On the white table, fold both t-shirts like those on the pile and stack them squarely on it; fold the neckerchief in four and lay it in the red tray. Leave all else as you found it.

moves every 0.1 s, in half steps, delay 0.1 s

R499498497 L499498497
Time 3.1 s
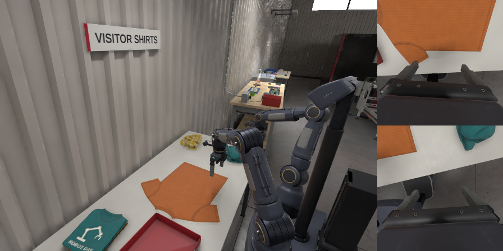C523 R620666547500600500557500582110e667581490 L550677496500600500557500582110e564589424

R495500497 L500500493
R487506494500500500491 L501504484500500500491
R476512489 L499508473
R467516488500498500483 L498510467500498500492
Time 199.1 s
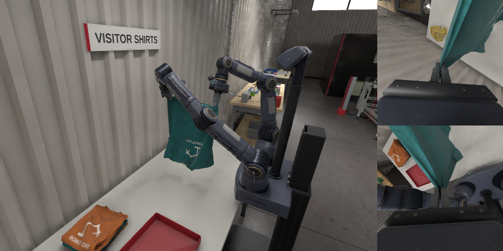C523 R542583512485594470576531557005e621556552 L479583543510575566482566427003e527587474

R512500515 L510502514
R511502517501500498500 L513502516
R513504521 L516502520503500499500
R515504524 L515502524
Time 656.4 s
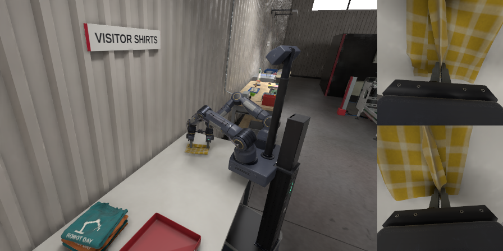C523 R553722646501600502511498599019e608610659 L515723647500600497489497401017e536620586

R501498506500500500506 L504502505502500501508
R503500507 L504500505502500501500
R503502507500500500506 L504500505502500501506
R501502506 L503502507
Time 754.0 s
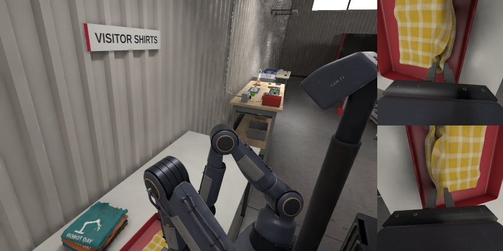C523 R507713406469595507417469546018e539580409 L489714375477595523583531454018e494581352

R508478498 L508478496e513480487
R509474497 L509474494e519476486
R509472497 L509472494e523474487
R511472498 L507472493e527472484
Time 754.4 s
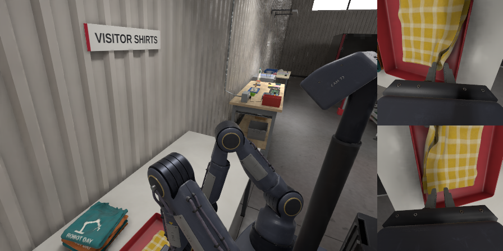C523 R509708405469595508417469546018e544575405 L490710374477594524583531454018e498576349

R511470498 L508470491e530472484
R511468498 L508468491e533470483
R511470498 L510470492e533472483
R511472498 L509472494e533474483
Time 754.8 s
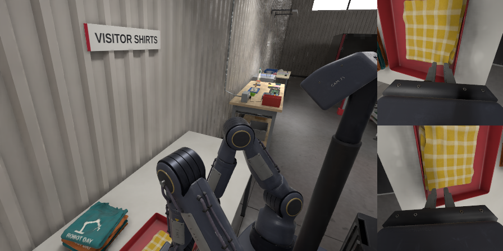C523 R511701405469595507417469546018e551570400 L492703372477595524583531454018e505570345

R509476497 L508476496e526480486
R507482497 L505482496
R506488499 L503488495
hold
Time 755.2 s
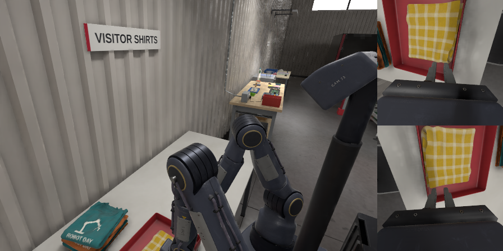C523 R512697404469595507417469546018e555567395 L493699371477595524583531453018e509566343

hold
hold
hold
R503492502 L501492498
R505484503500500500507 L501484496500500500507
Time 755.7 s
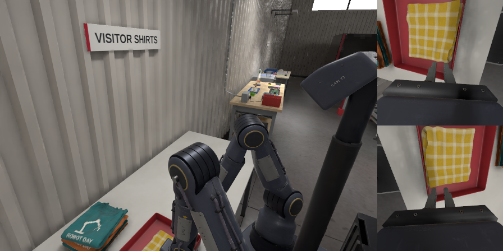C523 R512696405469595508417469546018e556566394 L493698371477595524583531453018e510566342

R507476504 L501476491
R507468507500500500514 L499468490500500500515
R511460509 L499460487
R512454511500500500508 L497454486499500502522
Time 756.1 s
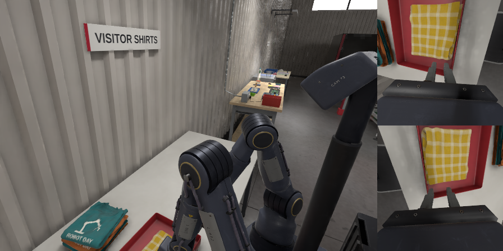C523 R514688407469595507417469546039e563563389 L492690369478595524583531453039e519561338

R513450513 L497450483
R513450513500500500508e551490459 L497448483500500500507
R513448513e553490461 L497446483
R513448513501500498507e550492471 L497448483500500500508
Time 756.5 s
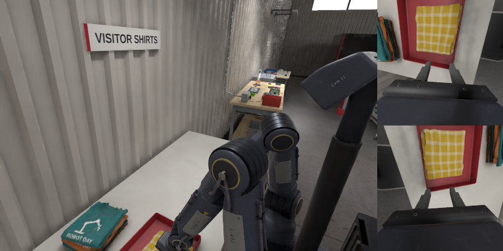C523 R516679409469595507417469546048e574560381 L491681366478595524583531453047e534556331

R512448515e549492480 L497448483
R512448515502500501508e550492483 L497448483499498502507
R511450512 L497450483
R511450512 L497450483e553498475
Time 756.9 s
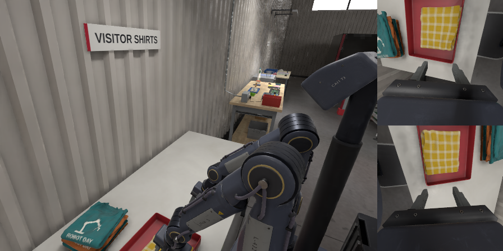C523 R519668412469595507417469546063e585558378 L490670362477594523583532454062e547554323

R509456511 L498456484e545502479
R509466508500502500507 L498464489500500500507e534504484
R507476507 L498474492
R504482505 L497482493
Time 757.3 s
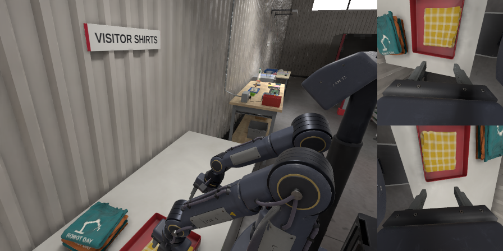C523 R520660414469595508417469547070e591558376 L490662360477594524583531454069e555555319

R502490501 L499490497
R502496501 L501496498
hold
hold
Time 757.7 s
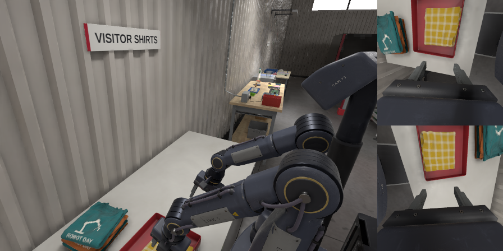C523 R520659414469595508417469547070e592558376 L490661359477595523583531454069e556555319

hold
hold
L502500501
hold
L500500500
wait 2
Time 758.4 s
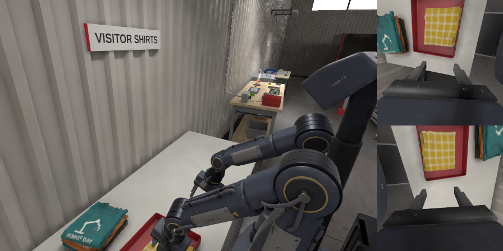C523 R520659414469595508417469547070e592558376 L490661359477595523583531454069e556555319

hold
hold
hold
hold
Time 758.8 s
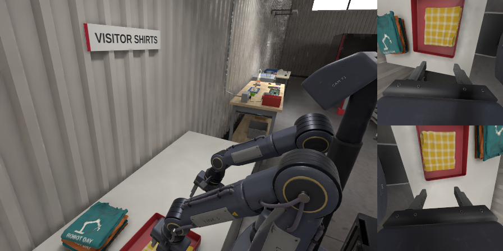C523 R520659414469595508417469547070e592558376 L489661359477595523583531454069e556555319

hold
hold
hold
hold
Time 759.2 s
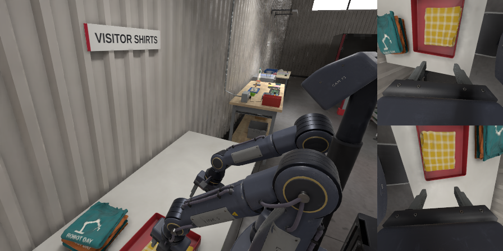C523 R520659414469595508417469547070e592558376 L489661359477595523583531454069e556555319

done
